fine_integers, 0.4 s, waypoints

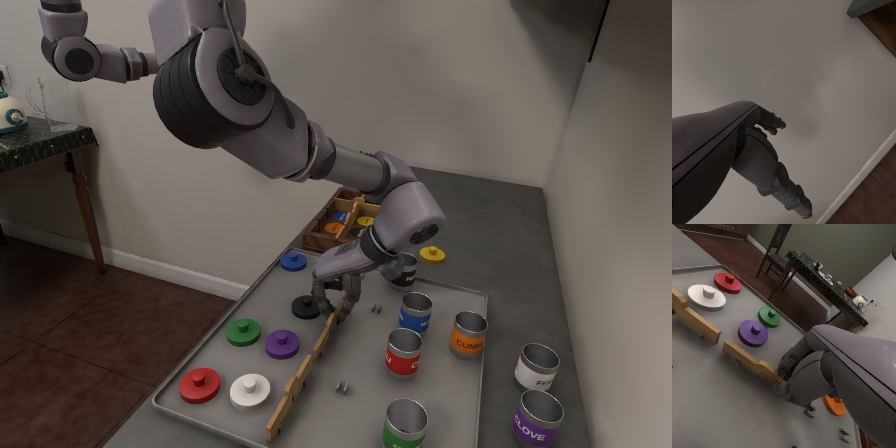R 164 -399 35, 0 0 -100, -48 88 0, 3, tips 15 35 125, 21 54 126, 5 53 126, -11 40 66, -27 38 59. L 454 349 131, 1 45 -89, -96 -25 -14, 96, tips 15 12 123, 26 -105 124, 5 -106 125, -16 -106 122, -40 -102 103. Base. Camera -246 -786 503, 64 61 -47, 71 -70 5
16381,-39866,3465,7708,-30425,-27,335,1509,3510,12463,2099,5378,12567,500,5314,12575,-1134,4038,6567,-2706,3766,5910,45399,34897,13085,-21929,16298,3829,9600,1504,1197,12309,2592,-10542,12444,500,-10618,12530,-1612,-10633,12168,-3972,-10202,10319,0,0,0

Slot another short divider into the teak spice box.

16409,-39961,4745,7707,-30419,-14,0,2119,7586,10220,1895,3028,11451,500,3605,11408,-1138,4043,6095,-2707,3767,5570,45437,34919,13094,-21928,16298,3828,9600,1500,1196,12309,2592,-10541,12444,500,-10617,12530,-1612,-10633,12168,-3972,-10201,10319,-8,-6,1
